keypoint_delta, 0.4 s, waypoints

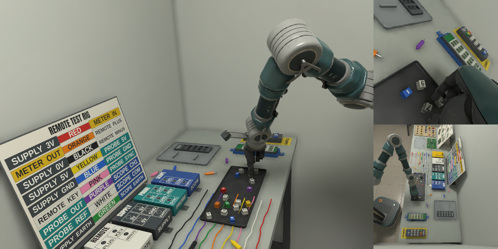R 184 525 992, -1 100 0, 8 0 100, 10, tips 15 29 124, 15 64 125, 7 44 74, -10 41 66, -22 39 59. Base. Camera 561, -3 32 95, 100 10 0

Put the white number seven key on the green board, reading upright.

R501514500500500495501500504t500500500i500500500m500500500r499500500l500500500 B500500500
